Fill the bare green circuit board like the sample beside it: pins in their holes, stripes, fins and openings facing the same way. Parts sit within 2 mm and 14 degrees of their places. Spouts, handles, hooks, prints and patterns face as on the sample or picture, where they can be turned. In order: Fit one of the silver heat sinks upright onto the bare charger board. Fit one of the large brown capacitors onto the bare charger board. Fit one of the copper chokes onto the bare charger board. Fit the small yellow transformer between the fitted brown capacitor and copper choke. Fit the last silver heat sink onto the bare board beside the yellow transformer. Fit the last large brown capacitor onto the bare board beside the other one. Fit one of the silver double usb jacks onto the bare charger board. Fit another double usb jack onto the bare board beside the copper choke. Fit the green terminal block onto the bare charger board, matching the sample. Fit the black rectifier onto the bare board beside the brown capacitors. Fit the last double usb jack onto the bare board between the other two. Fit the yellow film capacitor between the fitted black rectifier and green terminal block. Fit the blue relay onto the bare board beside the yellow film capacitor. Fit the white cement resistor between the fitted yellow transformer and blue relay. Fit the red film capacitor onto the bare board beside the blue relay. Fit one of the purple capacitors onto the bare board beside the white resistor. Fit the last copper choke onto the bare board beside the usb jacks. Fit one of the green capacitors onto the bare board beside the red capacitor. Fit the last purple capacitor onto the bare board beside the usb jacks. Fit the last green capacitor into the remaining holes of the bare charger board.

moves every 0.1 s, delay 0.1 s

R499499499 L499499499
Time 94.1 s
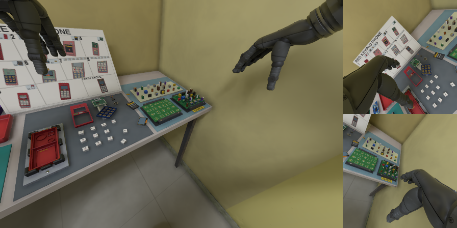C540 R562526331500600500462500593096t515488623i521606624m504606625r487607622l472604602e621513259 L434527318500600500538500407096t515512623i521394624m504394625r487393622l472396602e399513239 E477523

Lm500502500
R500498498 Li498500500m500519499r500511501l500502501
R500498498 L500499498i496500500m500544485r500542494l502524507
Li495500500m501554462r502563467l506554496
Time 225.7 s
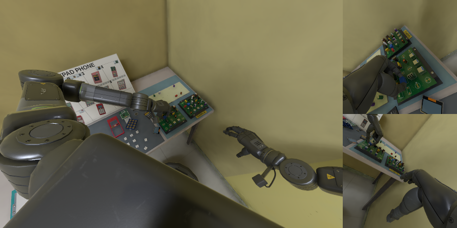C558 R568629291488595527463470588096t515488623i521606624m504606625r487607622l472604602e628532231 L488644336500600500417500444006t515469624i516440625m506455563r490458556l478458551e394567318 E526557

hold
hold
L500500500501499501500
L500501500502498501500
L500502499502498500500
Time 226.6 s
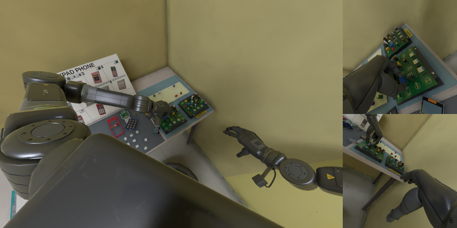C558 R568629291488595527463470588096t515488623i521606624m504606625r487607622l472604602e628532231 L488646336500600502419501442006t515469624i516440625m506455563r490458556l478458551e395568318 E526557

hold
hold
L500500500t501495499i500505499
L500499500t500501500i500501500
Li500499500
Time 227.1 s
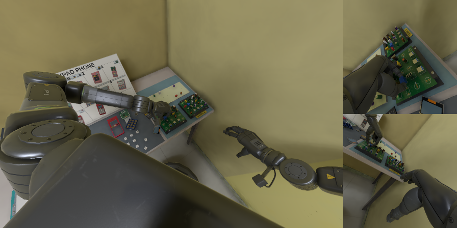C558 R568629291488595527463470588096t515488623i521606624m504606625r487607622l472604602e628532231 L488647336500600502419501442007t515469624i516440625m506455563r490458556l478458551e395569318 E526557

L500499500t500501500i500499500
L500498500t500502500i500498500
L500497500t500503500i500497500
L500494500t500505500i500494500m500500503r500500503l500501503
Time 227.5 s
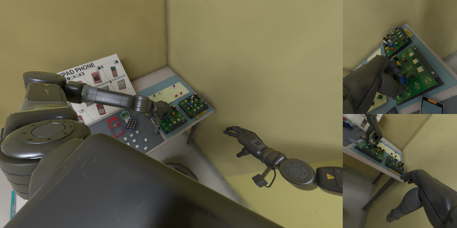C558 R568629291488595527463470588096t515488623i521606624m504606625r487607622l472604602e628532231 L488646336499600502419501442010t515471624i516438626m506455563r490458556l478458551e395569318 E526557

L500492500t500503500i499494500m500501504r500501504
L499489504m500501508r501503504l501502506
L498487511r500501505l501501504
L494491526499501500500m500499504r500500504l500500503
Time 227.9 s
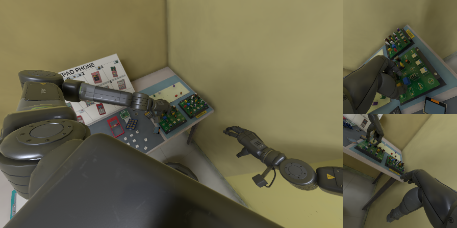C558 R568629291488595527463470588096t515488623i521606624m504606625r487607622l472604602e628532231 L488642338499600502419501442016t515475624i515431626m506457569r490460561l478460556e394567318 E526557

L491497544m500500502r500499503l500500502
L488499558m500500502r500500502
L486499565499501500500m500500502r500500502l501500501
L486499567m500500502l501500501
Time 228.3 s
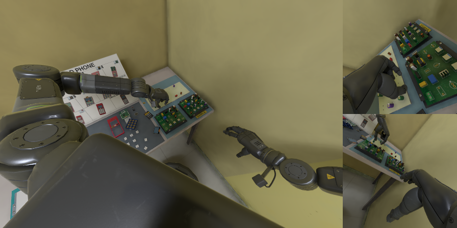C558 R568629291488595527463470588096t515488623i521606624m504606625r487607622l472604602e628532231 L483641358499600501418500443016t515475624i515431626m507457573r490460565l478461558e395563319 E526557

L486500566500501499500e519497516
L488503553e518499514
L491505540500500500500
L495506521
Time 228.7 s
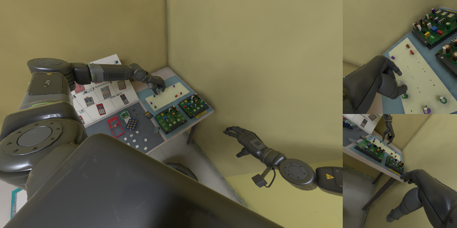C558 R568630290488595527463470588096t515488623i521606624m504606625r487607622l472604602e628532231 L478643384500600500417500444016t515475624i515431626m507457574r490460566l479461559e402562325 E526557

L498504508
L499502501
hold
hold
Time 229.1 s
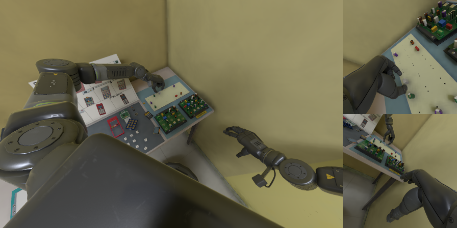C558 R568630290488595527463470588096t515488623i521606624m504606625r487607622l472604602e628532231 L477644388500600500417500444016t515475624i515431626m507457574r490460566l479461559e406564327 E526557

hold
hold
L500498498
hold
hold
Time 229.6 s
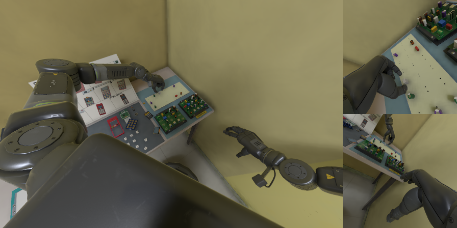C558 R568630290488595527463470588096t515488623i521606624m504606625r487607622l472604602e628532231 L477644388500600500417500444016t515475624i515431626m507457574r490460566l479461559e405564327 E526557

hold
L500504499500501500500t500495500i500506500
L500509499
L501508499i500506500
L501504499t500496500i501506500
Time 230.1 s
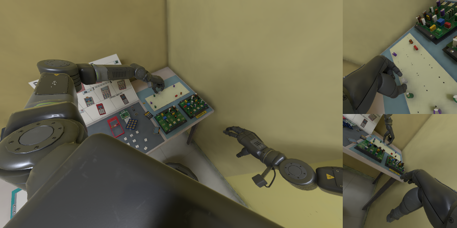C558 R568630290488595527463470588096t515488623i521606624m504606625r487607622l472604602e628532231 L477646388500600500417500444011t515472624i515435626m507457574r490460566l479461559e406565327 E526557

L500501500i501506500
Lt500496500i501506500
Lt500496500i501506500
Lt500499500i500503500
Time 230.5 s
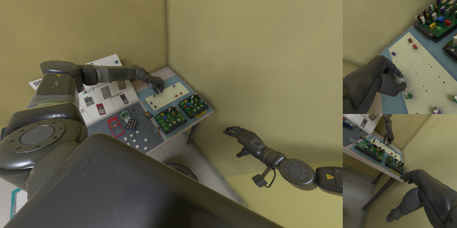C558 R568630290488595527463470588096t515488623i521606624m504606625r487607622l472604602e628532231 L477648388500600500417500444003t515468624i516442626m507457574r490460566l479461559e406566327 E526557

Lt501496499i501506498m500500499r500500499
Lt501491497i502510496m500500497r500500497l500500498
Lt501488496i502511495
L500497499m500500497r500500497l501500497
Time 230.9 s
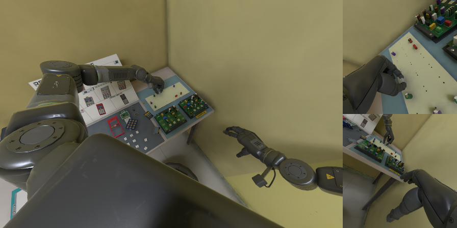C558 R568630290488595527463470588096t515488623i521606624m504606625r487607622l472604602e628532231 L477648388500600500417500444002t515467624i517444626m507457573r490460565l479461559e406566327 E526557

L500493499t501488497i501512496m500500497r500500497
L500487499m500500497l501500498
L501477497500498500500m500500497r500500497l500500498
L502470493500495500500
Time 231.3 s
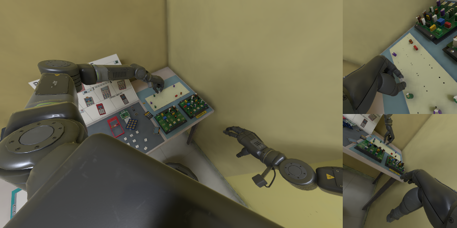C558 R568630290488595527463470588096t515488623i521606624m504606625r487607622l472604602e628532231 L477644388500600500417500444001t515466624i516444626m507457569r490460561l479460555e405563327 E526557

L504475485500488500500m500500497r500499497l500500498
L507483478500481500500
L509490475500478500500m500500497r500499498l500499498
L510495474500475500500
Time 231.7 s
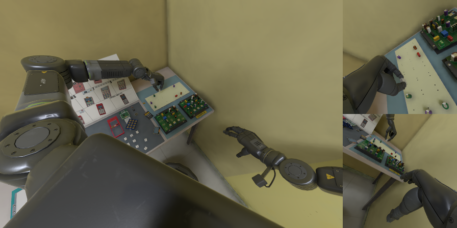C558 R568630291488595527463470588096t515488623i521606624m504606625r487607622l472604602e628532231 L479635381500600500431500428001t515467624i516444626m507456565r490459558l479460553e400560324 E526557

L510499473500473500500
L512499469500470500500m500499499r499499499l500499499
L514499464500466500500
L514499462500463500500
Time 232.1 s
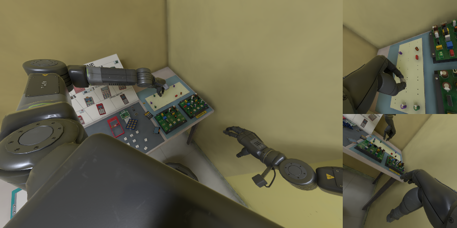C558 R568630291488595527463470588096t515488623i521606624m504606625r487607622l472604602e628532231 L483634370500600500461500408002t515467624i516444626m507456564r490459557l478459552e401563324 E526557

L514500461500462500500
L515503460500463500500e543523517
L514508461499464501500e548526514
L512515464499467501500e546530508
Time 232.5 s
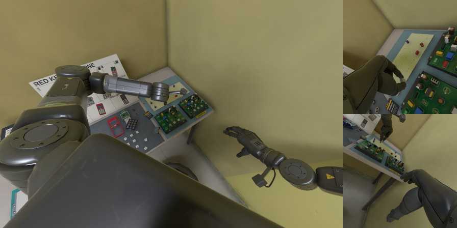C558 R568630291488595527463470588096t515488623i521606624m504606625r487607622l472604602e628532231 L490635351501600501522501402002t515467624i516444626m507455563r490458556l478459551e420575332 E526557

L510520470499472501500
L507518480499481501500
L503511489499491500500
L500505496500497500500
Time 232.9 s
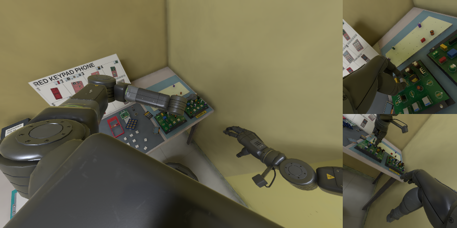C558 R568629291488595527463470588096t515488623i521606624m504606625r487607622l472604602e628532231 L493642340500600500555500416002t515467624i516444626m507455563r490458556l478459551e431585331 E526557

hold
hold
hold
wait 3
L499500501
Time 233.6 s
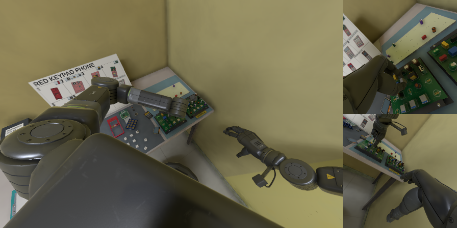C558 R568629291488595527463470588096t515488623i521606624m504606625r487607622l472604602e628532231 L494643340500600500556500417002t515467624i516444626m507455563r490458556l478459551e431585331 E526557

hold
hold
L499499500500497500500
L499500500501495500500
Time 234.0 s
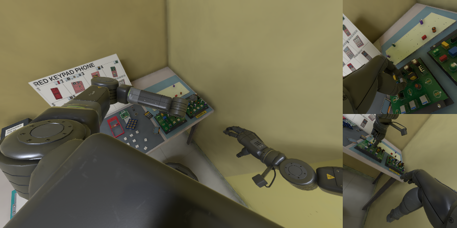C558 R568629291488595527463470588096t515488623i521606624m504606625r487607622l472604602e628532231 L493643340500600500556500417002t515467624i516444626m507455563r490458556l478459551e431585331 E526557

L499502500
L499503500
L499504500
L500505500
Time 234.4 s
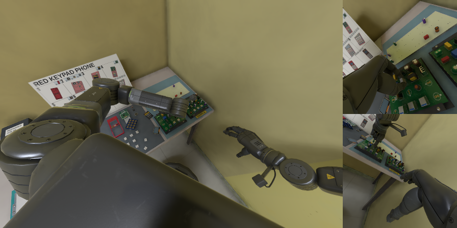C558 R568629291488595527463470588096t515488623i521606624m504606625r487607622l472604602e628532231 L493644340500600501559501420002t515467624i516444626m507455563r490458556l478459551e432586331 E526557

L500503499
hold
hold
hold
L499498500
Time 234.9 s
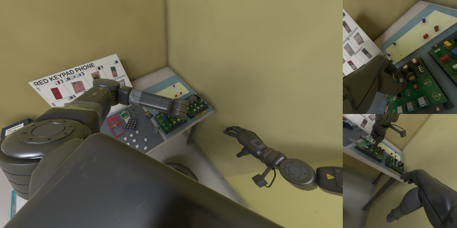C558 R568629291488595527463470588096t515488623i521606624m504606625r487607622l472604602e628532231 L493645340500600501559501419002t515467624i516444626m507455563r490458556l478459551e432587331 E526557

L499496500
L499495499t503487496r500499499
L499496499
L500497500
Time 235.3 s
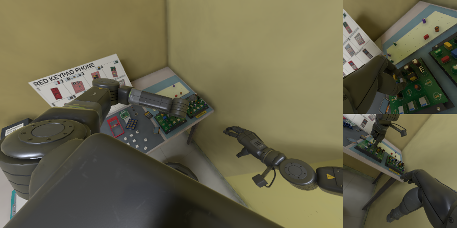C558 R568629291488595527463470588096t515488623i521606624m504606625r487607622l472604602e628532231 L493644340500600501559501419002t516466624i516444626m507455563r490457556l478459551e432586331 E526557

L500498500
hold
hold
L499499499500503501500
L499500499500505501500
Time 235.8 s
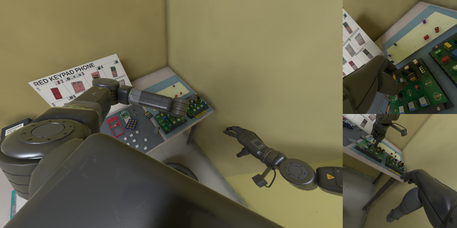C558 R568629291488595527463470588096t515488623i521606624m504606625r487607622l472604602e628532231 L493644340500600501559501419002t516466624i516444626m507455563r490457556l478459551e432586331 E526557

L499501500
L499502500t501488496
L499504500
L499504500
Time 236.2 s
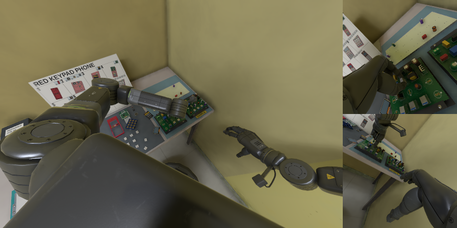C558 R568629291488595527463470588096t515488623i521606624m504606625r487607622l472604602e628532231 L493645340499600501556501417002t516466624i516444626m507455563r490457556l478459551e431586331 E526557

L499503500
hold
hold
L499500500t501491497i502509497
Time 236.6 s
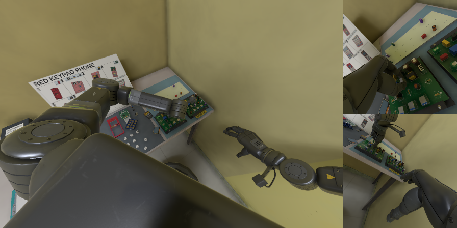C558 R568629291488595528463470588096t515488623i521606624m504606625r487607622l472604602e628532231 L493645340499600501556501417002t515467624i516444626m507455563r490457556l478459551e431586331 E526557

L499499500t500497499i500503499
Lt500501500i500499500
L500499499t500501500i500499500
L500498499t500501500i500498500
L499497499t500502500i499498500
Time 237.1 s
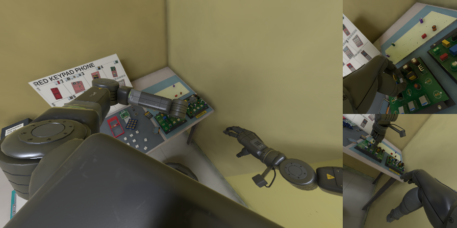C558 R568629291488595527463470588096t515488623i521606624m504606625r487607622l472604602e628532231 L493645340499600501556501417005t515469624i516443626m507455563r490457556l478459551e431586331 E526557

L499494500t500505500i499493500m500500502r500501501l500501501
L500491500m500501505r500503503l501502503e501493503
L500487502t500501500m500501503r500502506l501502505e501491504
L501484505t500498500m500502505r500501504e502486507
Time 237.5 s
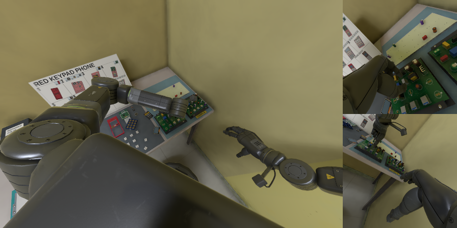C558 R568630291488595527463470588096t515488623i521606624m504606625r487607622l472604602e628532231 L493643340499600501556501417012t515473624i515437626m507456567r490460558l478460553e431585331 E526557

L505489517i500499499m500502504r500500503e505483509
L510495533m500501504r500499504l500500502e508485508
L515498550r500500504e512489507
L519499561499500499500m499499502r500500502l500500502e517490507
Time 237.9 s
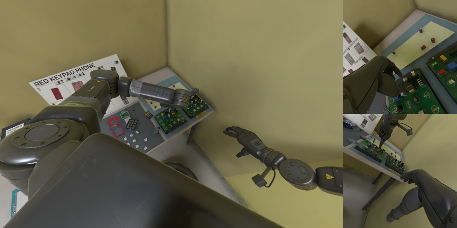C558 R568630291488595527463470588096t515488623i521606624m504606625r487607622l472604602e628532231 L496639351499600501556501417009t515471624i515435625m507458571r490460564l478461557e433579335 E526557

L520502563r500500502e522494506
L518505559m500499502l501500502e525496505
L513511542e522501502
L508514526501500499500e516508498
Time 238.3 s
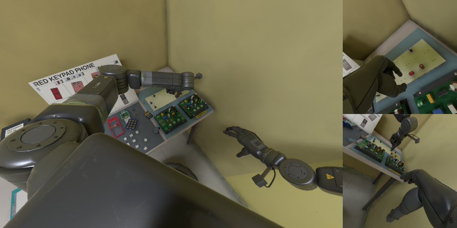C558 R568630290488595527463470588096t515488623i521606624m504606625r487607622l472604602e628532231 L505641377499600499556500417010t515471624i515435625m506457573r490460566l479461559e443576337 E526557

L503513511e508510496
L500507503
L499503499
hold
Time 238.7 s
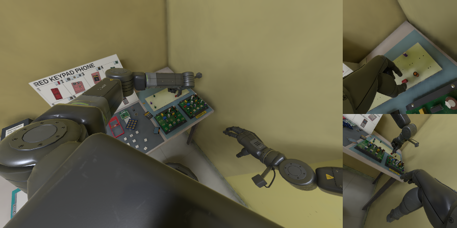C558 R568630290488595527463470588096t515488623i521606624m504606625r487607622l472604602e628532231 L506646382500600500556500417010t515471624i515435625m507457574r490460566l479461560e447579336 E526557

hold
hold
L499504500t500495500i500504500
L499508500
L499507499t500495500i500504500
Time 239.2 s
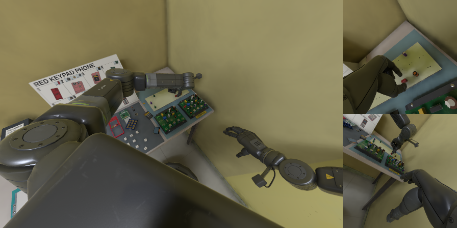C558 R568630290488595527463470588096t515488623i521606624m504606625r487607622l472604602e628532231 L506648382500600500556500417007t515468624i515437625m507457574r490460566l479461560e448580336 E526557

L499504499t500496500i501504500
Lt500496500i501504500
Lt499496500i500504500
Lt500496500i500504500
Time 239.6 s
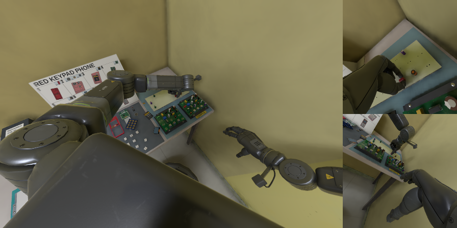C558 R568630290488595527463470588096t515488623i521606624m504606625r487607622l472604602e628532231 L506650382500600500556500417000t515464624i516441625m507457574r490460566l479461560e448581335 E526557

Lt500498499i500502499
Lt501493497i501506497m500500498r500500498l500500499
L499498500t502489496i502510496m500500497r500500497l500500497
L499494500t501489496m500500497r500500497l501500497
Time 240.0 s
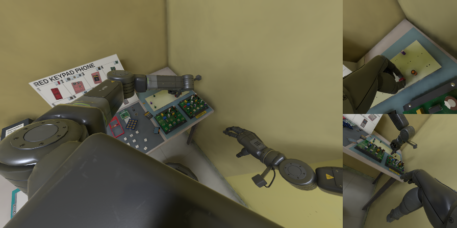C558 R568630290488595527463470588096t515488623i521606624m504606625r487607622l472604602e628532231 L506649382500600500556500417000t515462624i516442625m507457574r490460566l479461559e448581335 E526557

L499488499t501490497m500500497r500500497
L499479498m500500497r500500497l501499498
L497472495m500500497r500500497l500500498
L492476484m500500497r500500497l500500498
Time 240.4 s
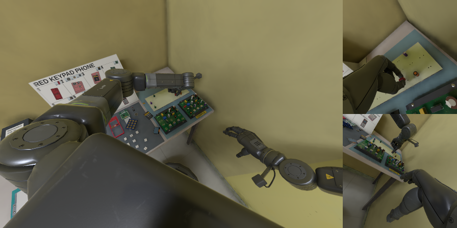C558 R568630290488595527463470588096t515488623i521606624m504606625r487607622l472604602e628532231 L506645381500600500556500417000t515461624i516443625m507456569r490460562l479461556e447579336 E526557

L485485471m500500497r500500497l500500498e478495500
L477494456e471499497
L472498443m500500497r500499498l500499498e467503493
L469500437e468506491
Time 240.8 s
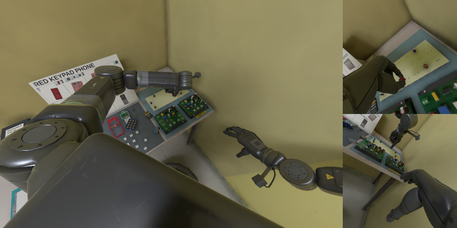C558 R568630290488595527463470588096t515488623i521606624m504606625r487607622l472604602e628532231 L500637370500600500556500417000t515461624i516443625m507456566r490460559l479460553e437576336 E526557

L469500437e471507490
L471504441m500499499r499499499l500499499e476509489
L474507447e482510489
L481513462
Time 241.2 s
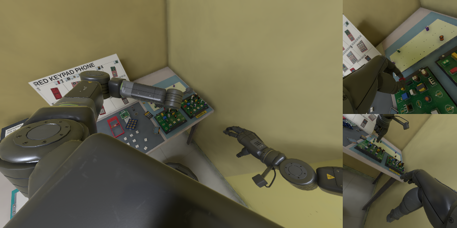C558 R568629291488595527463470588096t515488623i521606624m504606625r487607622l472604602e628532231 L486638340500600501556500417000t515461624i516443625m507456563r490459557l478459551e423580331 E526557

L489517478r500499499
L496514491
L499508498
L500503500
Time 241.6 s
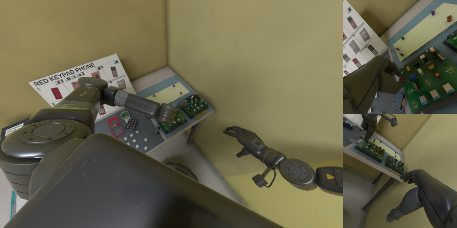C558 R568629291488595527463470588096t515488623i521606624m504606625r487607622l472604602e628532231 L482644332500600500556500417000t515461624i516443625m507455563r490458556l478459551e421584328 E526557

hold
L500500499
hold
hold
hold
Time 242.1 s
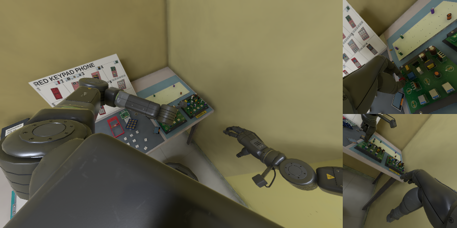C558 R568629291488595527463470588096t515488623i521606624m504606625r487607622l472604602e628532231 L482645332500600500556500417000t515461624i516443625m507455563r490458556l478459551e421584328 E526557

L500500499500498500500
L500500499501496501500
L500502499
L500504500500499500500
L500505500
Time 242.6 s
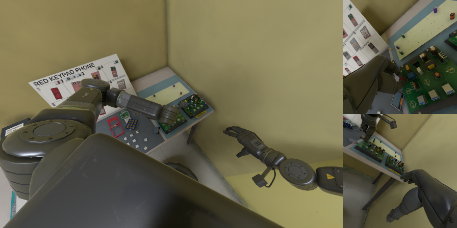C558 R568629291488595527463470588096t515488623i521606624m504606625r487607622l472604602e628532231 L482645332499600501559501419000t515461624i516443625m507455563r490458556l478459551e422585328 E526557

L500505500
hold
hold
L499500500t502493498i501507498
